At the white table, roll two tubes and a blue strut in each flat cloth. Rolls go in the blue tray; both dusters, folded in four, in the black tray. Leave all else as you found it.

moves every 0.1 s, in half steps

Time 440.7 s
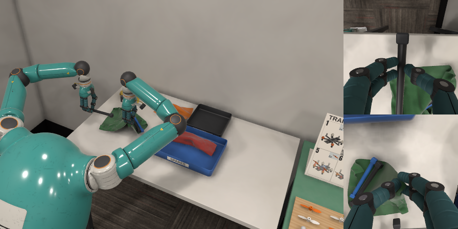C539 R466759550501600500455500411000t500493646i512503647m488504648e516718498 L413769582506600497550499587008t500513646i512489647m488489647e335723580

L498504506501522502500
L496504507503524503500
L498504508503526503500
L498506508503528503500
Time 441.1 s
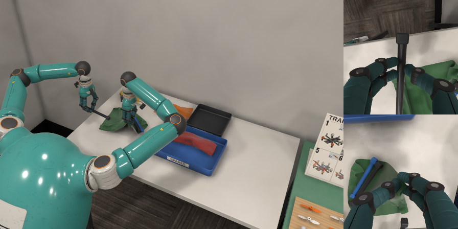C539 R466759550501600500455500411000t500493646i512503647m488504648e516718498 L412770583504600498563499578008t500513646i512489647m488489647e336724580

L498506508503528503500
L498508508503530503500
L498508506503534503500
L498508506503534503500
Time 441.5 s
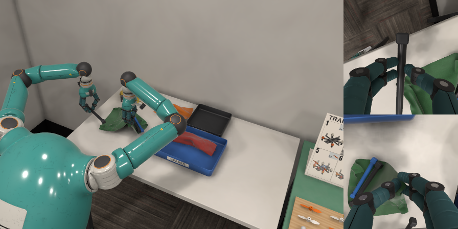C539 R466759550501600500455500411000t500493646i512503647m488504648e516718498 L412772585501600500581499558008t500513646i512489647m488489647e337725580

L498508506503536503500
L500510506503536503500
L502510507503538503500e502500501
L503508505503538503500e502496501
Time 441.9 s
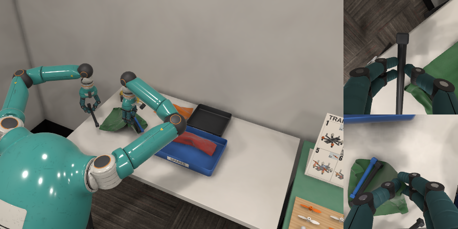C539 R466759550501600500455500411000t500493646i512503647m488504648e516718498 L412774587499600502594500534008t500513646i512489647m488489647e338726581

L503508505502536501500
L501510504500536500500
L502508507500538500500
L503508505500538500500
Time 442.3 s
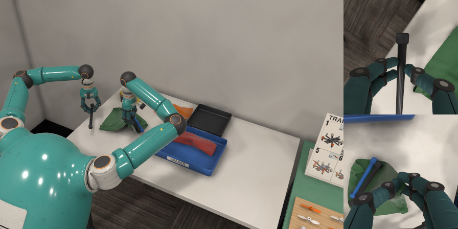C539 R466759550501600500455500411000t500493646i512503647m488504648e516719498 L412776588500600502600500506008t500513646i512489647m488489647e338726581

L503508505500536500500
L501510504500534500500
L501512504500534500500
L501512502500534500500
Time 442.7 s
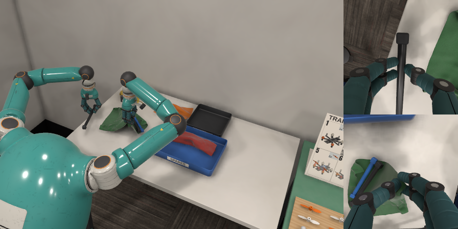C539 R466759550501600500455500411000t500493646i512503647m488504648e516719498 L413778589500600502599500484008t500513646i512489647m488489647e338728581

L501514502500530500500
L501514502500528500500
L502516501500526500500
L500518500500520500500
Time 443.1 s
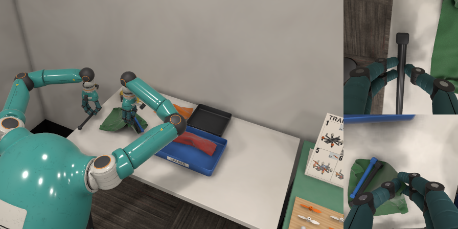C539 R466759550501600500455500411000t500493646i512503647m488504648e516719498 L413781589501600502592500461008t500513646i512489647m488489647e338730581

L500522500500514500500
L500524500500510500500
L500518500
hold
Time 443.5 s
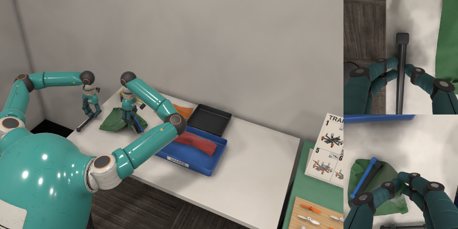C539 R466759550501600500455500411000t500493646i512503647m488504648e516719498 L413785589501600502590500455008t500513646i512489647m488489647e338732581

hold
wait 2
L500502500
L500504500
L500506500
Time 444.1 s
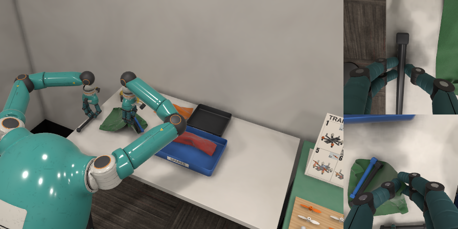C539 R466759550501600500455500411000t500493646i512503647m488504648e516719498 L413786589501600502590500456008t500513646i512489647m488489647e338733581

L500506500
L500504500
L500504500
L500504500
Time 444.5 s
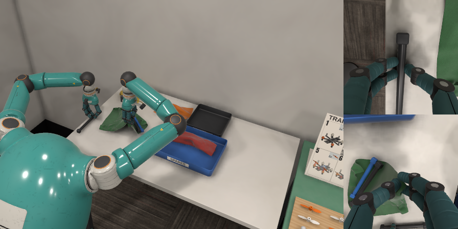C539 R466759550501600500455500411000t500493646i512503647m488504648e516719498 L413787589501600502590500456008t500513646i512489647m488489647e338733581

L500504500
L500500500
hold
hold
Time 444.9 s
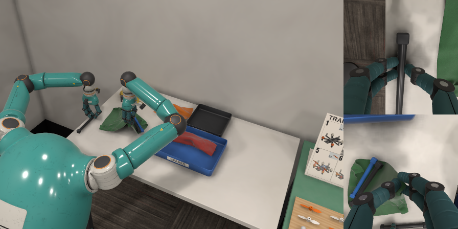C539 R466759550501600500455500411000t500493646i512503647m488504648e516719498 L413787589501600502590500456008t500514646i512489647m488489647e338733581

hold
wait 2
Lt500491497i500507498m500506498
Lt500499500i500501500m500501500
Lt500501500i500498500m500498500
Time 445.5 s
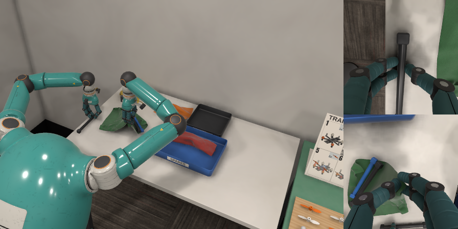C539 R466759550501600500455500411000t500493646i512503647m488504648e516719498 L413787589501600502590500456010t500515646i512488647m488488647e338733581

L500500500t500502500i500497500m500497500
Lt500503499i500496499m500496499
Lt500506499i500493499m500494499
Lt500504500i500495500m500495500
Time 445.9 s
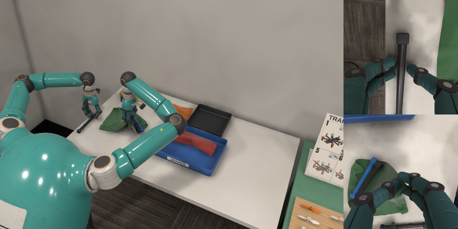C539 R466759550501600500455500411000t500493646i512503647m488504648e516719498 L413787589501600502590500456019t500519646i512483646m488483646e338733581

Lt500502500
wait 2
Lt500503500i500497500m500497500
L500498500
hold
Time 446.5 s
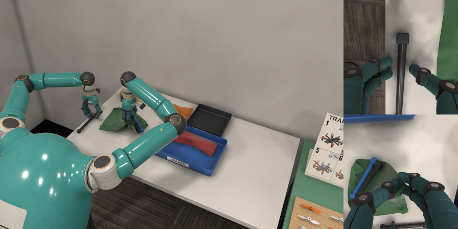C539 R466759550501600500455500411000t500493646i512503647m488504648e516719498 L413787589501600502590500456026t500522646i512479647m488479647e338733581

hold
Lt500501500i500499500m500498500
L500498500i500499500
L500488500
L500472500
L500472500
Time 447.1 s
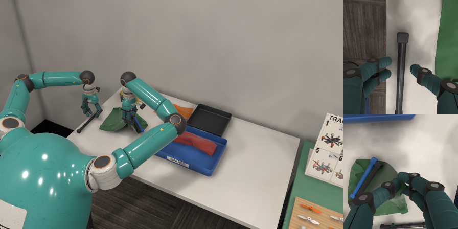C539 R466759550501600500455500411000t500493646i512503647m488504648e516719498 L413784589501600502590500456029t500524646i512477647m488477647e338732581

L500486500
hold
hold
L499496498500492500500
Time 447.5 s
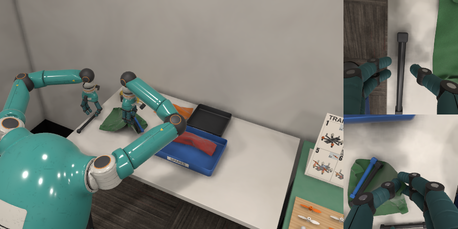C539 R466759550501600500455500411000t500493646i512503647m488504648e516719498 L413782589501600502590500456029t500524646i512477647m488477647e338731581

L499490496500484500500
L500488494500480500500
L498486491498478499500
L498486491498474499500
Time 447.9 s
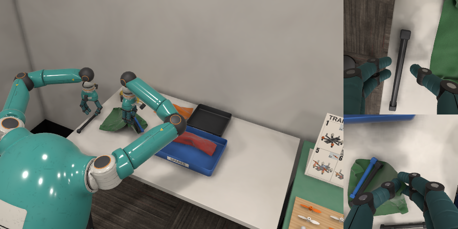C539 R466759550501600500455500411000t500493646i512503647m488504648e516719498 L413779588501600502595500469029t500524646i512477647m488477647e338730581

L498486491499472502500
L499486489499470502500
L498486487498468499500
L498488487498466499500
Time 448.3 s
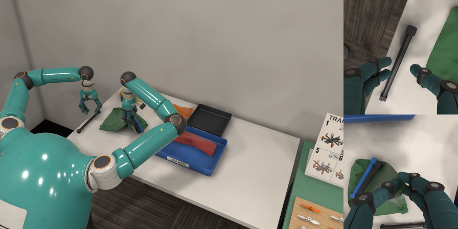C539 R466759550501600500455500411000t500493646i512503647m488504648e516719498 L412776585500600501600500491029t500524646i512477647m488477647e338728581

L498490487498466499500
L498492485500464500500
L498494485500464500500
L497496482500464500500
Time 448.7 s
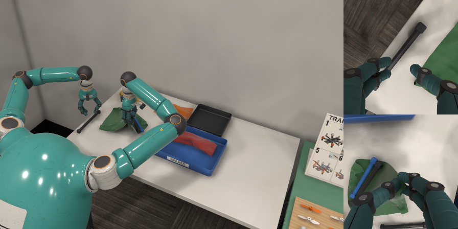C539 R466759550501600500455500411000t500493646i512503647m488504648e516719498 L412775582500600501599500517029t500524646i512477647m488477647e337727581

L497496482498464499500
L497496482498464499500
L499498481500466500500
L499498481500466500500e500488500
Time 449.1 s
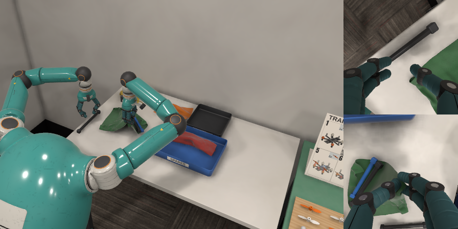C539 R466759550501600500455500411000t500493646i512503647m488504648e516719498 L411774578500600500591500542029t500524646i512477647m488477647e337726581

L498498479500466500500
L497498480500468500500
L497500482500472500500
L499500483500474500500
